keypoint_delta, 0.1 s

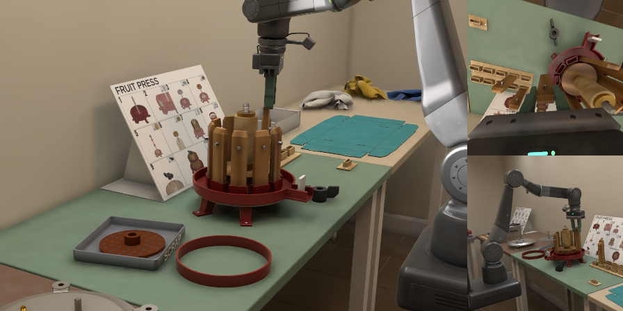R 95 312 1543, -1 100 1, -17 1 -99, 33. Base. Camera 542, 1 28 96, 100 -2 0

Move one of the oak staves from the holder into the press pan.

R510490446491500466509499530
